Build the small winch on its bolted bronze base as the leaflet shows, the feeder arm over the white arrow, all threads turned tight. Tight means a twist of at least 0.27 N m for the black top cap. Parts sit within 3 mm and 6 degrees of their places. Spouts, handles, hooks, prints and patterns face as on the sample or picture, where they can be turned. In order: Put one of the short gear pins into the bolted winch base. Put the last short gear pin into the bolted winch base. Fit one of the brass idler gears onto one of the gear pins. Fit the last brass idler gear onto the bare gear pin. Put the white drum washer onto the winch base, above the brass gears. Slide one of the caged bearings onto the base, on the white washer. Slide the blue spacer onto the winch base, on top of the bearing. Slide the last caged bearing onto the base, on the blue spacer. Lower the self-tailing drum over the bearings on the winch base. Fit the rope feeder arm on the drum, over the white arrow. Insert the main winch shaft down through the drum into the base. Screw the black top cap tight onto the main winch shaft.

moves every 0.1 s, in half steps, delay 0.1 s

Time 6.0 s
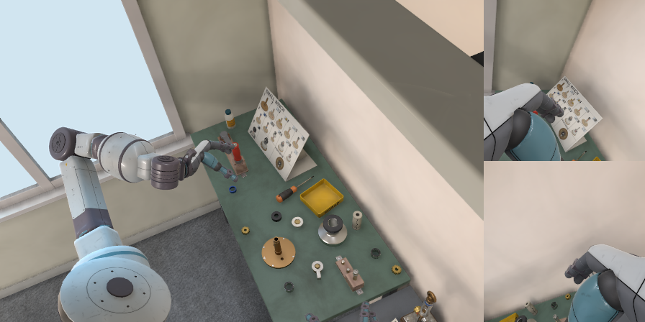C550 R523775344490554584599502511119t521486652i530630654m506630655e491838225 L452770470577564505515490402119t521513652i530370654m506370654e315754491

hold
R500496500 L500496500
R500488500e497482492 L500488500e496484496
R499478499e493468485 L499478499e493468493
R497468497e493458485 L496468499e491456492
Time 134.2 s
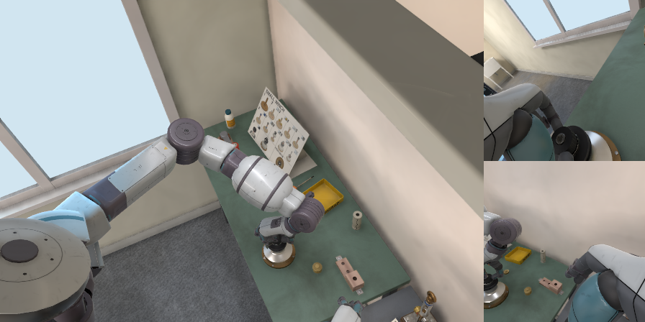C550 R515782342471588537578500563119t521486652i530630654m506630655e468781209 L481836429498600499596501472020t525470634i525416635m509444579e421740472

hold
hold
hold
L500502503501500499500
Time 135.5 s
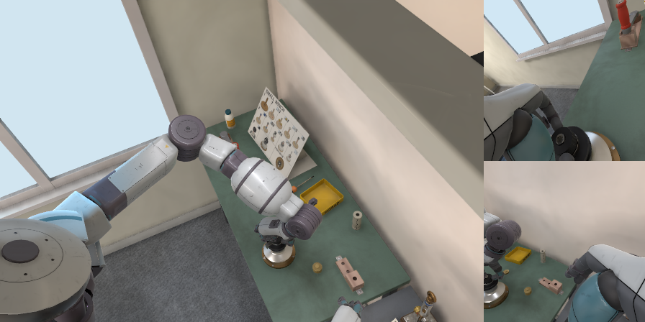C550 R515782342471588537578500563119t521486652i530630654m506630655e468781209 L481836430498600500593502464027t525475634i525411635m509445580e422738472

Lt499500499m500500507
L501498499500490500500m500500507
L501498499500472500500m500501506
L501498499500450500500t500499500m500501505e490512504
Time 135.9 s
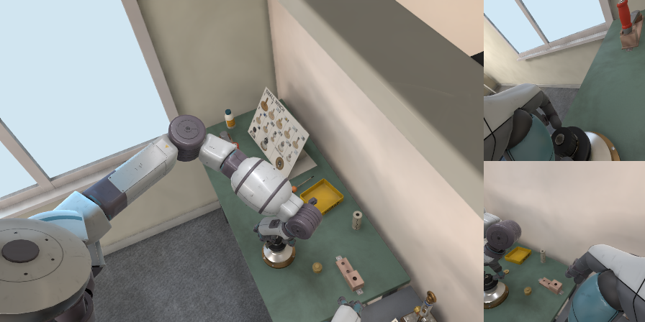C550 R515782342471588537578500563119t521486652i530630654m506630655e468781209 L481836430499600500595502470030t524477633i524408635m509445589e422739472

L503500500500430500500
L504498501499418501500e475518518
L501502501499416501500
L503500500500416500500e457516528
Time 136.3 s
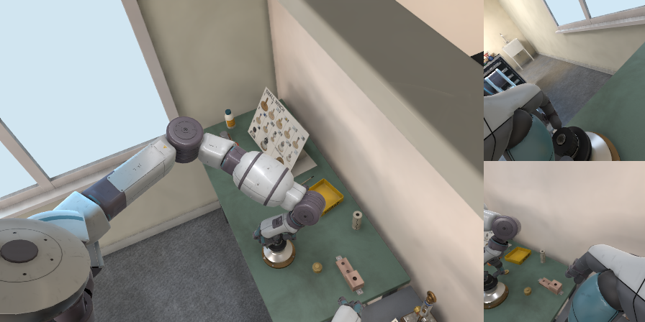C550 R515782342471588537578500563119t521486652i530630654m506630655e468781209 L482836430498600500598502522029t524476633i524408635m509446593e417743475

L504498501499416499500
L503498503499414499500e441508535
L502502504497414500500
L503500503499416499500e429504540
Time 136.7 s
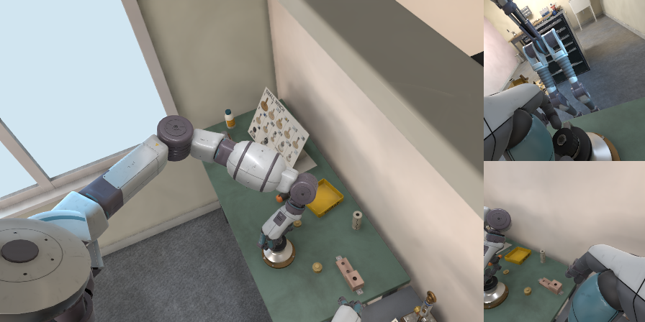C550 R515782342471588537578500563119t521486652i530630654m506630655e468781208 L482836430498600500566502575029t524476633i524408635m509446593e405745482

L502500504499416499500
L502500504499416499500e417496537
L500498506499414499500
L500498503499414499500e416486533
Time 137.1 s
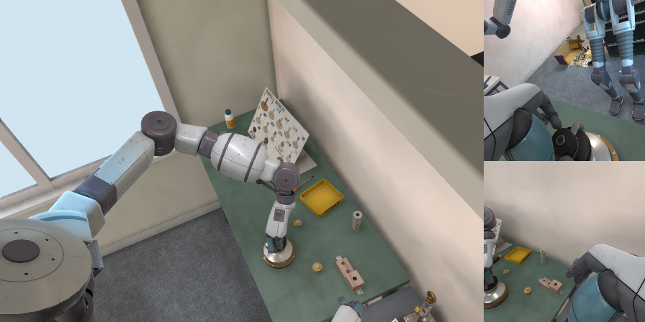C550 R515782342471588537578499563119t521486652i530630654m506630655e468781208 L483835430498600499510501600029t524476633i524408635m509446593e390744489

L497502503500416497500
L499500504500420497500
L499498504500428497500e442472520
L499500501500434497500
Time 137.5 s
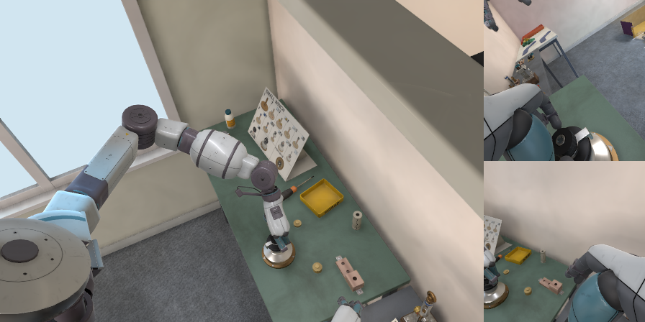C550 R515782342471588537578499563119t521486652i530630654m506630655e468781209 L483836431498600498451500587029t524476633i524408635m509446593e376739495

L499498501500442497500e475454509
L497498500500450497500
L497498500501454499500e482480505
L496506499500456500500e473518505
